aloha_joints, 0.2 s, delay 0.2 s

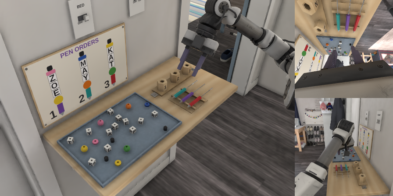R joints 71 71 -62 126 -68 93 -48, 601 26 137, 1 60 -80, -96 -21 -17, 44. Torso joints 558. Camera 170 684 670, 52 -56 -65, -73 -68 -1
[1.241, 1.239, -1.079, 2.205, -1.179, 1.621, -0.838, 0.40, 0.558]

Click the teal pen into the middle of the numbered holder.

[1.353, 1.135, -1.141, 2.064, -1.159, 1.628, -0.809, 0.40, 0.558]
